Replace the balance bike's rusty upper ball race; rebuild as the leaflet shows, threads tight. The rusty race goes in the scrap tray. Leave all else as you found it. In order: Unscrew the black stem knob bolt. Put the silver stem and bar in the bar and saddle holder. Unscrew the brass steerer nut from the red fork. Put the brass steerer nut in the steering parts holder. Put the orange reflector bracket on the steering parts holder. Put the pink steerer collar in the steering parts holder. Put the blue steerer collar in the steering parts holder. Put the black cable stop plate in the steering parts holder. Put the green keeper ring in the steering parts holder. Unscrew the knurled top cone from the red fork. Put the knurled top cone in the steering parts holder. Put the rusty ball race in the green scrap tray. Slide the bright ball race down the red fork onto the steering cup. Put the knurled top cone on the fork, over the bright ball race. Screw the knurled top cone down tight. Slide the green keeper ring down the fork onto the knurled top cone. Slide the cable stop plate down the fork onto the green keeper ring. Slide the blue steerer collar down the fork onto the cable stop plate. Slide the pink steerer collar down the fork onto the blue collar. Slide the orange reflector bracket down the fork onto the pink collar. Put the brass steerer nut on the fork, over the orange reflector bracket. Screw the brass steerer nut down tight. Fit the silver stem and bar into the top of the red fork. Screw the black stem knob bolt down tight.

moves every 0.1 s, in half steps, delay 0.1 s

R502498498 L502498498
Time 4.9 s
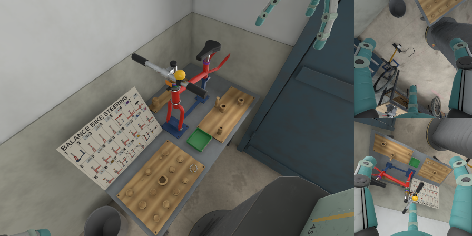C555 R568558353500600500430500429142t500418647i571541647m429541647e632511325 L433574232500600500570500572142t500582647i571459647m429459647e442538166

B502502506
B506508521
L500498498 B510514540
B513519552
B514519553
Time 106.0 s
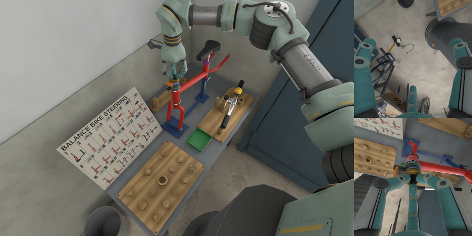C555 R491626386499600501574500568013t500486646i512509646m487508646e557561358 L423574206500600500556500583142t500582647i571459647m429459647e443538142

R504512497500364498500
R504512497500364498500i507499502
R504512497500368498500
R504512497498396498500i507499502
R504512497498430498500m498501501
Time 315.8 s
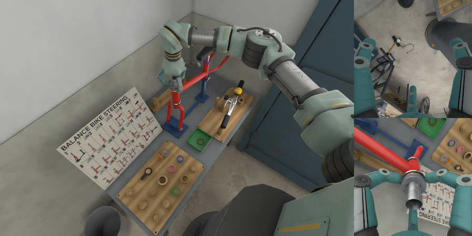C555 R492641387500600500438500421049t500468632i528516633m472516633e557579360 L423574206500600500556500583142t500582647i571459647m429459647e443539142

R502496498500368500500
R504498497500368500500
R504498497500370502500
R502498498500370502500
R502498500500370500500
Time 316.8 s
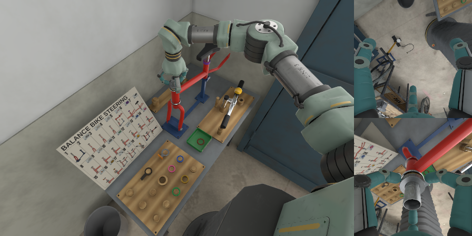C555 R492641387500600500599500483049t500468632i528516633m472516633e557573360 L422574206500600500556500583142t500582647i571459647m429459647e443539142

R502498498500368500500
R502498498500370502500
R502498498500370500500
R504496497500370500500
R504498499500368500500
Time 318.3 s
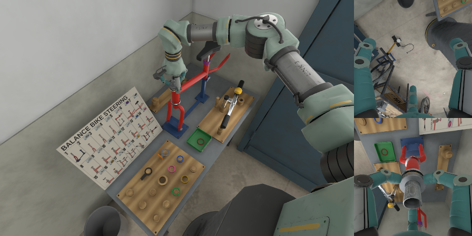C555 R492642387501600500477500597040t500470632i524513632m477513632e556569359 L423574206500600500556500583142t500582647i571459647m429459647e443539142

R502494498500618502500t500513494
R502494498500632502500m518490488
R502494498500636502500i481490488
R502494498500638500500
R500494500500636500500
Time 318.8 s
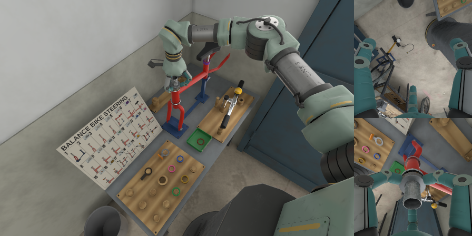C555 R492642386500600500562500578039t500471632i524513631m477512632e557571359 L423574206500600500556500583142t500582647i571459647m429459647e443539142

R500494500500638500500
R500494500502636500500
R500496502502638500500
R500496502502638500500
R502496502502638502500
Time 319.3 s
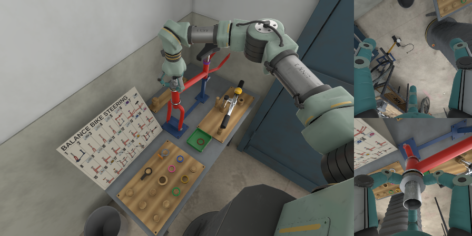C555 R492642386501600499599499488039t500471632i523514631m477512632e557573359 L423574206500600500556500583142t500582647i571459647m429459647e443539142

R503496504500636500500
R503496504500636500500
R503494504500638500500
R504496503502638500500
R504496503502638500500
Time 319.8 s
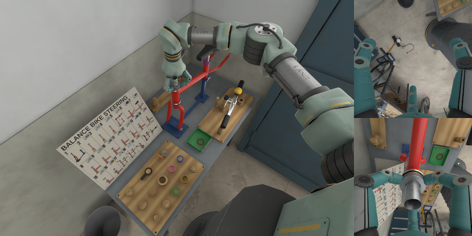C555 R491642386500600499541499409039t500472632i523514632m477513632e557575360 L422574206500600500556500583142t500582647i571459647m429459647e443539142

R506496503502638500500
R506496503500638500500
R506496503500638500500m520490487
R506496501500638500500e494524497
R508496501500638498500
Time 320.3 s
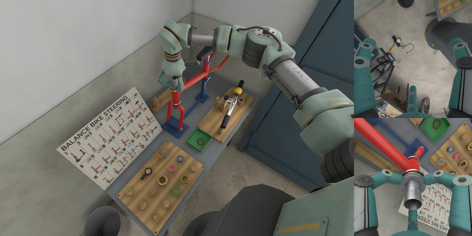C555 R491642386500600500452500412039t500472632i524514632m477513632e557578360 L422574206500600500556500583142t500582647i571459647m429459647e443539142

R508496501500638500500
R508496499500638500500
R508496499500636500500
R506496499500636500500
R506496499498632500500
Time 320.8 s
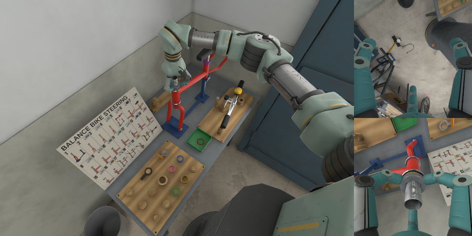C555 R491642387500600500400500505039t500472632i524514632m477513632e558583360 L422574206500600500556500583142t500582647i571459647m429459647e443539142

R506496497500604500500
R506496497500568500500
R506496497500534500500i480490488m519490487
hold
hold
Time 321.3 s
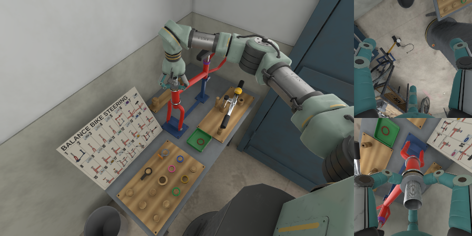C555 R491642387500600500421500561039t500472632i524514632m477513632e558585359 L422574206500600500556500583142t500582647i571459647m429459647e443539142

hold
R504494497500496500500t500509495i484493491m515492491
R504494497500492500500t500503499i494497498m506497498
R504496497500482500500t500499500i500500501m499500500
R504496497500470500500t500498500i502500500m498501500
R504496497500446498500t500497500i503501500m497502500
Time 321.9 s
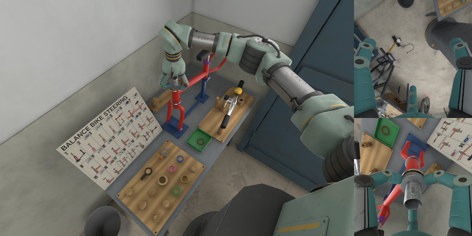C555 R491642387500600500419500559040t500471633i524515633m477513633e558585359 L422574206500600500556500583142t500582647i571459647m429459647e443539142

R504498497500420498500t500497501
R502498498500394500500t500498500
R502498498500378500500i501500500
R504496497500370500500
R504498497500366500500m499501500
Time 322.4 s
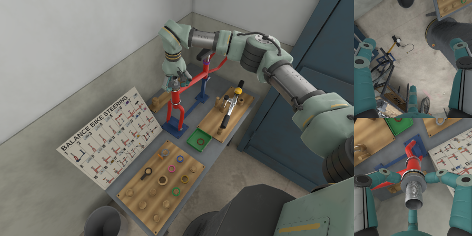C555 R492642387500600500400500502047t500468633i528516633m474515633e558583359 L422574206500600500556500583142t500582647i571459647m429459647e443539142

R502496498500364500500
R502498498500364500500m499501500
R502496498500364500500
R502498498500366500500
R502498498500366500500
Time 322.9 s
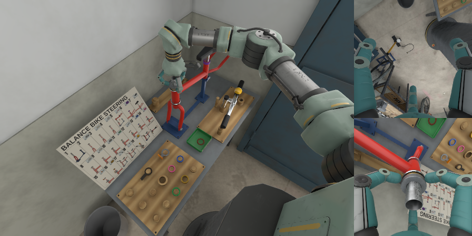C555 R492642387500600500445500416048t500468633i528516633m472516633e558579360 L423574206500600500556500583142t500582647i571459647m429459647e443539142

R502496498500366500500
R504496497500364500500
R504496499500364500500
R502498498500364500500
R502498498500366500500
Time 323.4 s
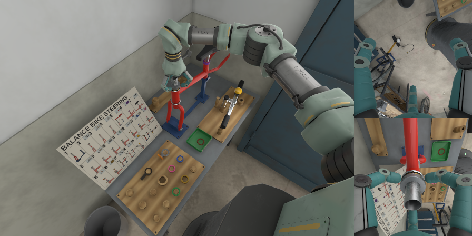C555 R492642387500600500541500409049t500468633i528516633m472516633e557576360 L423574206500600500556500583142t500582647i571459647m429459647e443539142

R502496498500364502500
R502496498500364502500
R504498497500364500500
R502498498500366500500
R502496498500366500500
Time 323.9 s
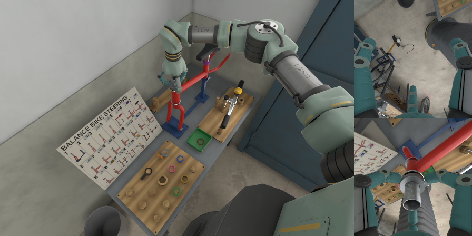C555 R492642387500600500599500487049t500468633i528516633m472516633e557573360 L423574206500600500556500583142t500582647i571459647m429459647e443539142

R502498500500366500500
R502496500500364500500
R504498497500364500500
R504496497500364502500
R504498497500364500500
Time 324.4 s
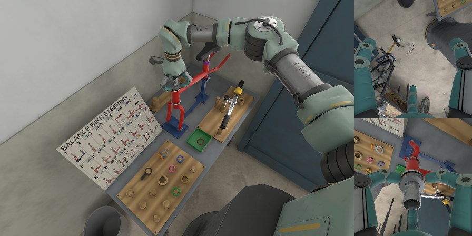C555 R492642387500600500571500570049t500468633i528516633m472516633e556571359 L423574206500600500556500583142t500582647i571459647m429459647e443539142

R502496500500366500500
R502498500500372500500t500504500i496498500m504498500
R502496498500404500500t500505500
R504498497500444500500t500504500i496498500m504498500
R502498498500482500500t500498501i495497500m505497500
